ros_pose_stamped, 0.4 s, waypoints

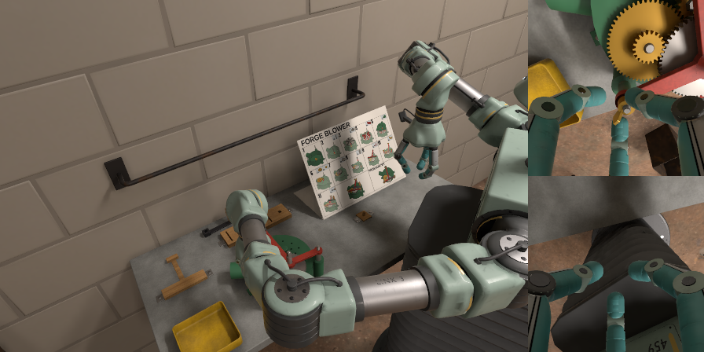R 264 -80 319, 0 0 -100, -93 -37 0, 29, tips 0 -23 146, 20 11 146, -20 11 146. L 531 306 137, 1 -1 -100, -28 -96 0, 26, tips 0 18 146, 17 -10 147, -24 -9 148. Base. Camera 128 725 876, 51 -62 -59, -81 -57 -10
right_pose: {position: {x: 0.2642, y: -0.0796, z: 0.3195}, orientation: {x: -0.828, y: 0.560, z: 0.000, w: 0.001}}
right_gripper: {position: 0.0293}
right_thumb: {thumb_x: 0.0000, thumb_y: -0.0226, thumb_z: 0.1462}
right_index: {index_x: 0.0196, index_y: 0.0109, index_z: 0.1462}
right_middle: {middle_x: -0.0200, middle_y: 0.0111, middle_z: 0.1461}
left_pose: {position: {x: 0.5313, y: 0.3061, z: 0.1368}, orientation: {x: 0.990, y: -0.141, z: 0.004, w: 0.002}}
left_gripper: {position: 0.0264}
left_thumb: {thumb_x: 0.0000, thumb_y: 0.0184, thumb_z: 0.1459}
left_index: {index_x: 0.0169, index_y: -0.0100, index_z: 0.1469}
left_middle: {middle_x: -0.0240, middle_y: -0.0089, middle_z: 0.1482}
base: {forward: 0.0000, left: 0.0000, turn_left: 0.000}

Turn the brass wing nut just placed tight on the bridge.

right_pose: {position: {x: 0.2639, y: -0.0798, z: 0.3195}, orientation: {x: -0.828, y: 0.560, z: 0.000, w: 0.002}}
right_gripper: {position: 0.0291}
right_thumb: {thumb_x: 0.0000, thumb_y: -0.0227, thumb_z: 0.1462}
right_index: {index_x: 0.0199, index_y: 0.0106, index_z: 0.1462}
right_middle: {middle_x: -0.0201, middle_y: 0.0112, middle_z: 0.1461}
left_pose: {position: {x: 0.5280, y: 0.3037, z: 0.1370}, orientation: {x: 0.967, y: -0.254, z: 0.002, w: 0.004}}
left_gripper: {position: 0.0116}
left_thumb: {thumb_x: 0.0000, thumb_y: 0.0245, thumb_z: 0.1479}
left_index: {index_x: 0.0177, index_y: -0.0105, index_z: 0.1473}
left_middle: {middle_x: -0.0049, middle_y: -0.0109, middle_z: 0.1419}
